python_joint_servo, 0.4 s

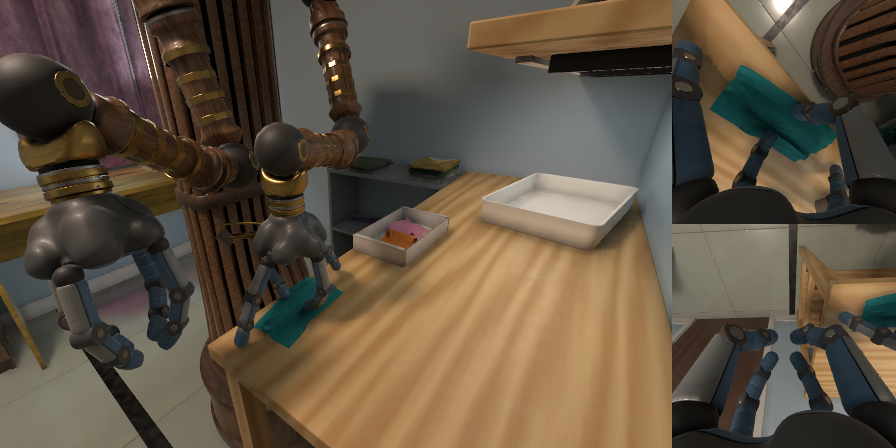R joints -62 16 111 125 -4 -109 -99, 451 -486 909, 25 0 -97, 67 72 18, 32, tips 0 -26 179, 26 0 178, 0 26 179, -26 0 179. L joints -19 24 -48 84 18 -100 74, 437 -234 815, 0 0 -100, -99 -11 0, 40, tips 0 31 175, 131 0 169, 0 -29 175, -131 0 169. Torso joints 482. Base. Camera 825 -540 1178, -62 68 -40, 75 66 -4
right.servo_j([-1.079, 0.281, 1.944, 2.181, -0.064, -1.907, -1.728])
right.gripper.move(0.032)
right.move_thumb(0.000, -0.026, 0.179)
right.move_index(0.026, 0.000, 0.178)
right.move_middle(0.000, 0.026, 0.179)
right.move_ring(-0.026, 0.000, 0.179)
left.servo_j([-0.327, 0.420, -0.842, 1.475, 0.314, -1.753, 1.298])
left.gripper.move(0.040)
left.move_thumb(0.000, 0.031, 0.175)
left.move_index(0.131, 0.000, 0.169)
left.move_middle(0.000, -0.029, 0.175)
left.move_ring(-0.131, 0.000, 0.169)
torso.move(0.482)
base.move(0.000, 0.000, 0.000)

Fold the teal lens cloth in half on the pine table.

right.servo_j([-1.077, 0.279, 1.941, 2.181, -0.063, -1.909, -1.726])
right.move_thumb(0.000, -0.026, 0.180)
right.move_index(0.026, 0.000, 0.179)
left.servo_j([-0.328, 0.419, -0.843, 1.471, 0.312, -1.751, 1.299])
left.gripper.move(0.052)
left.move_thumb(0.000, 0.036, 0.178)
left.move_index(0.140, 0.000, 0.163)
left.move_middle(0.000, -0.035, 0.178)
left.move_ring(-0.140, 0.000, 0.163)
